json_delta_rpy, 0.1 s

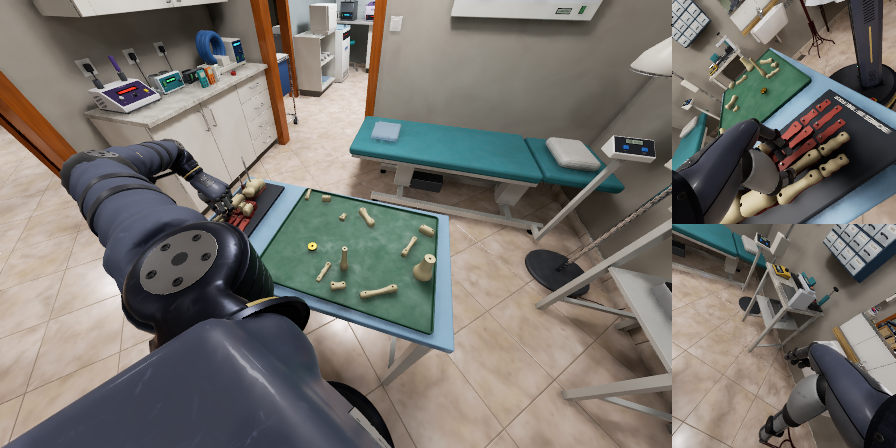R 383 -492 285, 0 0 -100, 99 -17 0, 96, tips 15 -12 123, 21 106 124, 4 106 125, -13 107 122, -28 104 102. L 142 715 61, 0 -1 -100, -48 88 -1, 17, tips 15 -31 124, 24 -63 126, 7 -63 126, -10 -40 63, -21 -39 58. Base. Head 51 48. Camera 100 61 591, 43 52 -74, 77 -63 0

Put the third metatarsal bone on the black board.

{"left": {"position": {"x": 4.5, "y": -7.0, "z": 3.2}, "ring": {"ring_x": 0.0, "ring_y": 0.1, "ring_z": 1.5}}}
